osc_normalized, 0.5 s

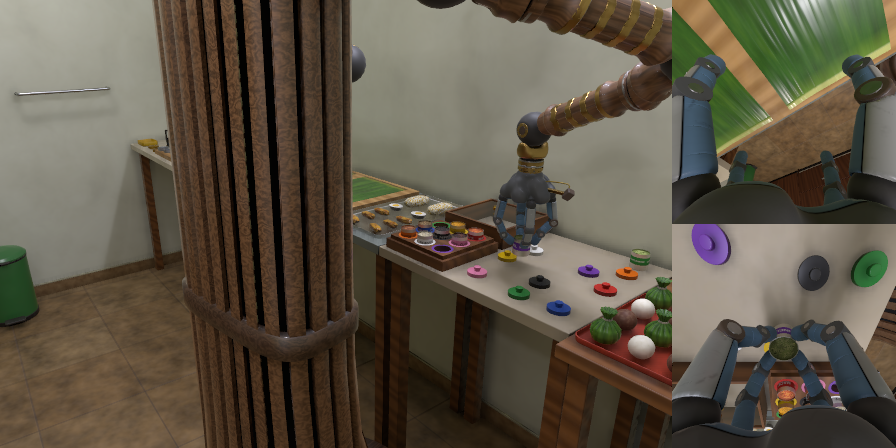R 566 -196 81, 0 0 -100, -57 82 0, 37, tips 0 -28 178, 28 0 178, 0 29 178, -29 0 178. L 616 735 164, 0 0 -100, 0 -100 0, 195, tips 0 110 179, 110 0 179, 0 -110 179, -110 0 179. Base. Camera -667 -751 581, 67 67 -34, 70 -71 -2

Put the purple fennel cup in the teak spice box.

[-0.386, 0.582, 0.184, 0.000, 0.000, 0.000, 0.78, 0.000, 0.000, 0.000, 0.000, 0.000, 0.000, 0.000, 0.000, 0.000, 0.000, 0.000, 0.000, 0.001, 0.003, -0.003, 0.000, 0.000, 0.000, -1.00, 0.000, 0.000, 0.000, 0.000, 0.000, 0.000, 0.000, 0.000, 0.000, 0.000, 0.000, 0.000, 0.000, 0.000, 0.000]
